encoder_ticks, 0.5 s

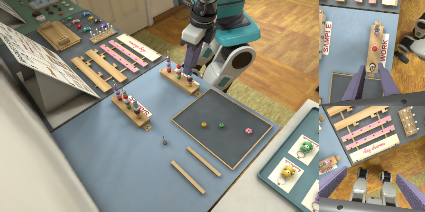R joints 105 0 -78 88 105 -102 90, 366 69 262, 0 0 -100, 0 -100 0, 128. L joints 70 112 -76 140 94 -73 -15, 261 386 109, 12 -10 -99, -68 -74 -1, 34. Torso joints 344. Base. Camera 423 913 565, -5 -64 -77, -98 18 -8
3240,2052,1160,3044,3237,885,3076,128,2845,3323,1188,3636,3112,1221,1879,34,344,0,0,2048

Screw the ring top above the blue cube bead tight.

3241,2052,1160,3044,3238,884,3076,128,2811,3258,1233,3673,3028,1142,2675,34,344,0,0,2048
